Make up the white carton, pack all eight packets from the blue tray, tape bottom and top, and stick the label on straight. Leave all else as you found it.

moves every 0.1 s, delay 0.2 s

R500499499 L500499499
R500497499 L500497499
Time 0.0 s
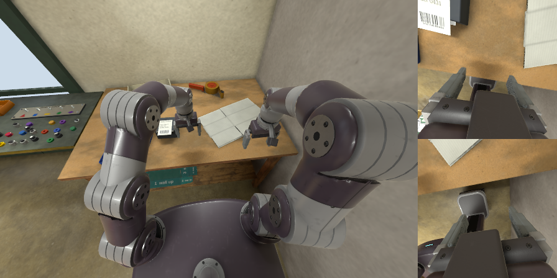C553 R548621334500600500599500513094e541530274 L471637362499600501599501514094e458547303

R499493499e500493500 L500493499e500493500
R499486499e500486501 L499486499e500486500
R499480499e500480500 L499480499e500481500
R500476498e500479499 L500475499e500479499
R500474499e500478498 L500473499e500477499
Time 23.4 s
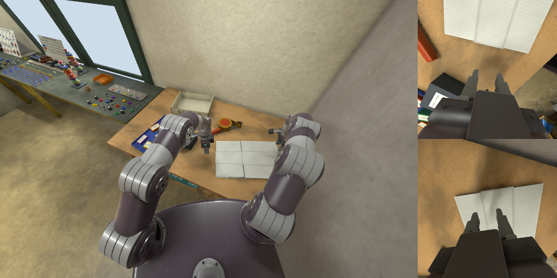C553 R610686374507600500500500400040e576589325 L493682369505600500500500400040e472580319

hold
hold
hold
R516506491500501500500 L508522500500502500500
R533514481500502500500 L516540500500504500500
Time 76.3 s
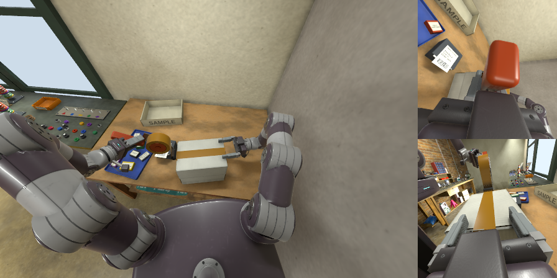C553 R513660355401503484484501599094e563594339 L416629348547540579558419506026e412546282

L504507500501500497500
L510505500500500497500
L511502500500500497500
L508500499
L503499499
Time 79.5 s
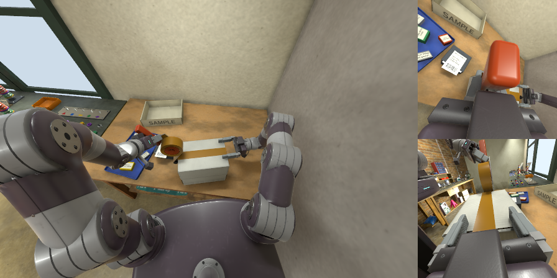C553 R513660355401503484484500599094e563594339 L436630350524559577588453509026e437536275

L505498500
hold
L503499499
hold
hold
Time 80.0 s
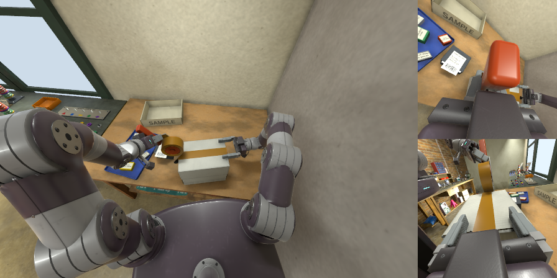C553 R513660355401503484484500599094e563594339 L437630350523559577588454509026e437536275

L504498499
L506498499
hold
hold
hold
hold
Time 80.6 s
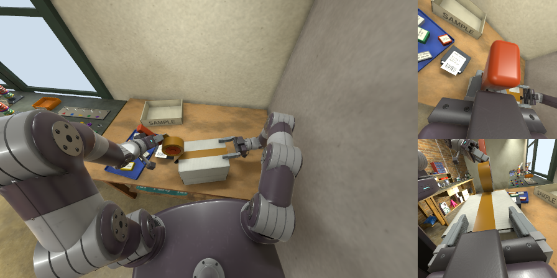C553 R513660355401503484484500599094e563594339 L438630350523560577589454509026e438536274

L491497498501500494500
L479495496501499492500
L472494494501498493500
L473494494501498494500
L483495497
hold
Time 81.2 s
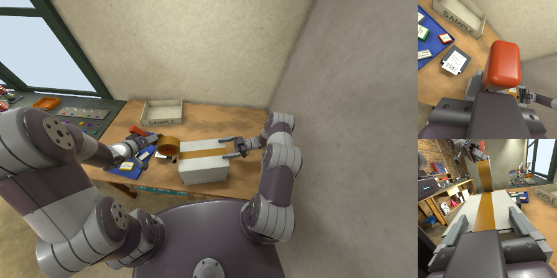C553 R513660355401503484484500599094e563594339 L430628349528557578584446509026e431536275

L500498499
hold
hold
L500499499500499500500
R501499498 L496487498501499498500
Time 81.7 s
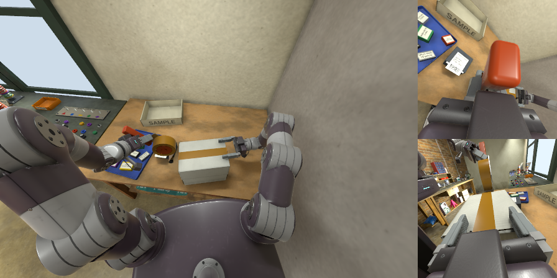C553 R513660355401503484484500599094e563594339 L427628348528556578583445510026e431536275

R502493498 L488467496501500493500
R506490496501501499500 L487456494501500491500
R511494494501503499500 L493458494502500492500
R512501494501503499500 L511468498502499493500
R508505497 L533482503501499495500
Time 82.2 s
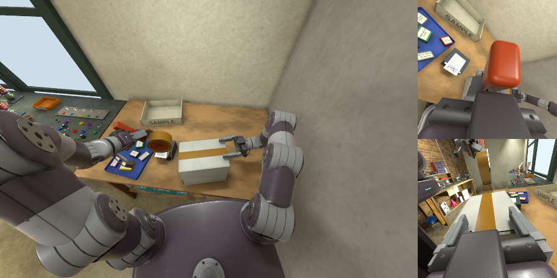C553 R515657353401504485485500599094e565591337 L423615346532553578578438510026e435531267

R504507499 L548492505501500497500
R501508499 L553496504
R500506499 L554497504
R499504498500501499500 L553497503500502500500
L553497504499502501500
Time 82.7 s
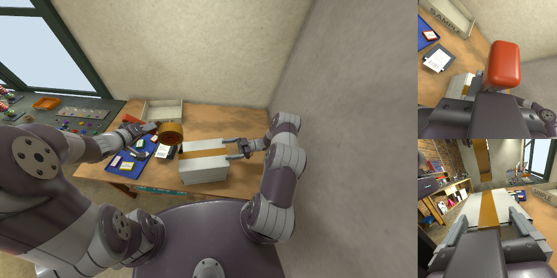C553 R518660353401504487487500599094e567593337 L443608349533550580575434510026e444529259

L555497505499501502500
R500504500 L556498505500501502500
L555497504500502501500
L555497504499502501500
L556498504499501501500
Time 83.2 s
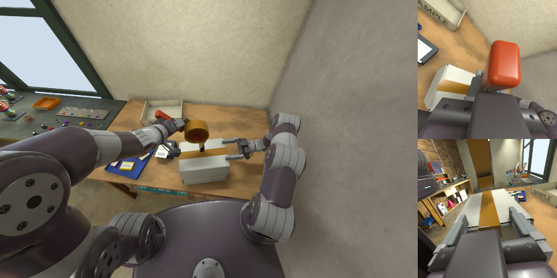C553 R518660353401503488488500599094e567594337 L471608353531552580578438510026e447531257

L557499503500501501500
L557501503500502502500
L551507503499502503500
L541516502499501503500
L529524501500501503500
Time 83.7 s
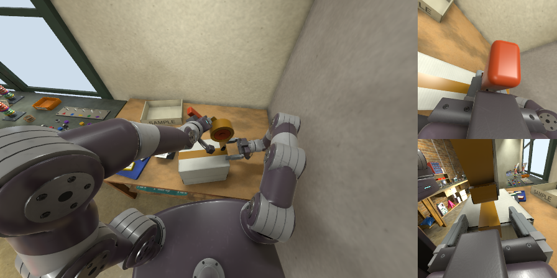C553 R518660353401503488488500599094e567594337 L499608357528555579581443511026e457532268

L517527500
L508522499500501501500
L502510499
hold
L499498499
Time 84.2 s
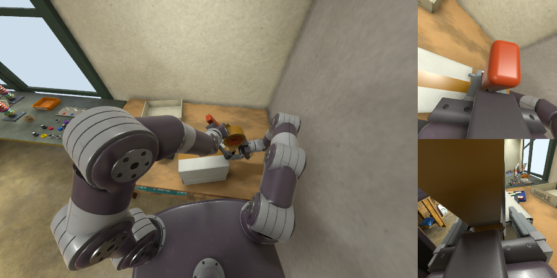C553 R518660353401503488488500599094e566594337 L511621357526557578584447511026e466537277

hold
L501502499500500501500
R499505499 L505507500499500505500
L507509501499500509500
L507506500499500511500
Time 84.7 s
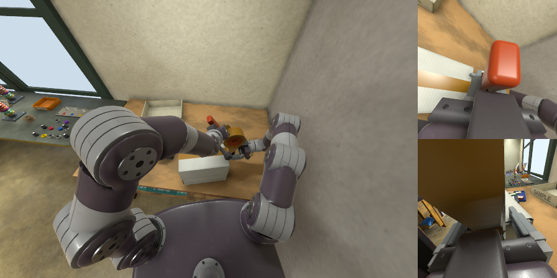C553 R518660353401503488488500599094e567594337 L512623358523558578586451511026e468538278

L505501499499500508500
hold
L498497499500501501500
L497491499
L495487499500500499500
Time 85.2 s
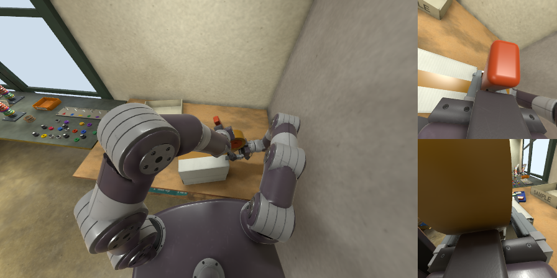C553 R518660353401502488488500599094e567594337 L514624358517561577591461511026e472538280

L490488498501499496500
L486491498501499494500
L485494499501500494500
L485496499501500494500
L485498498501499495500
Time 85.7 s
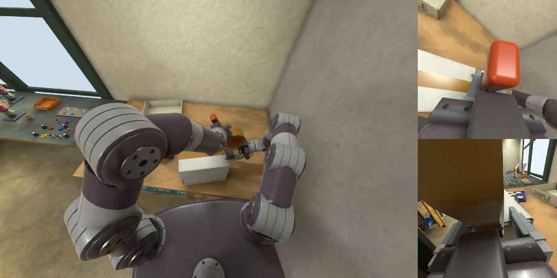C553 R518660353401503488488500599094e567594337 L510619357522559577588454511026e466536276

L485500498500499495500
L484501498500499495500
L483502498501499495500
L481503498501500495500
L478504499500500495500
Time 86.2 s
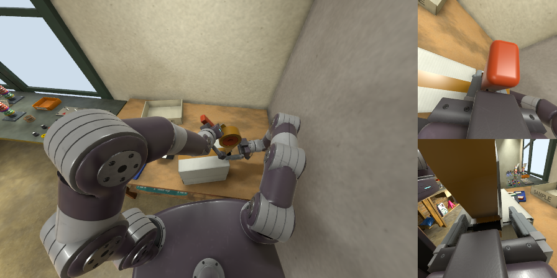C553 R518660353401503488488500599094e567594337 L503619356529555578582443510026e460536273

L474506498500499496500e492500501
L471508498501498496500
L470510498500499496500
L470509498500499496500
L469509498500499497500
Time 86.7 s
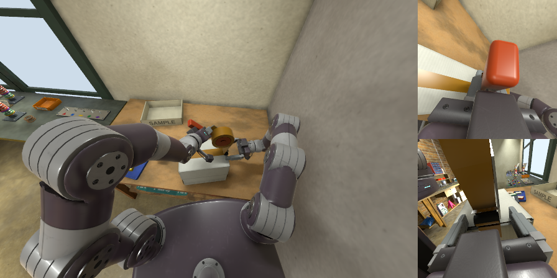C553 R518661353401503488488500599094e567595338 L492622355537548579572431508026e455538274

L468510499500498497500
L466510499500498496500
L463510498500499497500
L461511497501499497500
L462509497500498498500
